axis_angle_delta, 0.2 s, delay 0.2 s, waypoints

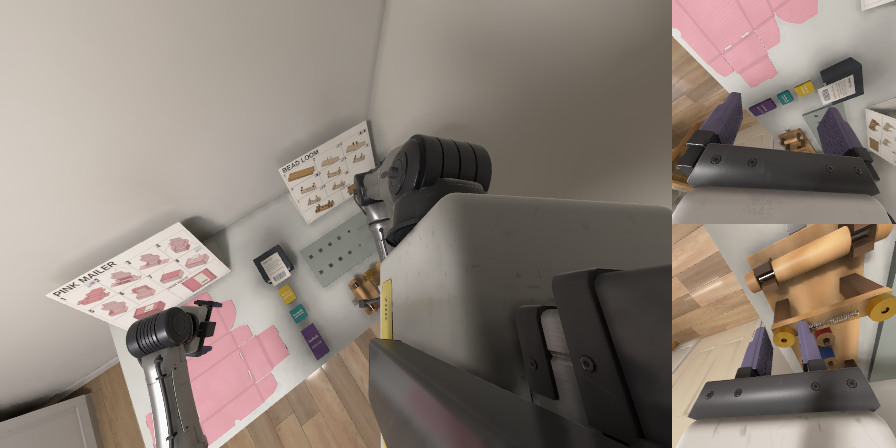R -17 -115 112, 0 0 -100, 47 -88 0, 33. L 497 4 328, 0 0 -100, 0 -100 0, 94. Base. Head -86 69. Camera 164 -56 976, 2 -36 -93, -100 -7 0

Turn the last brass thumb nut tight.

right position: 0.1 0.0 -0.1; rotation: -0.01 0.01 1.00 17.8; gripper: 0.0
left position: 0.0 0.0 0.0
base: 0.0 0.0 0.0
head: 0.2 0.0
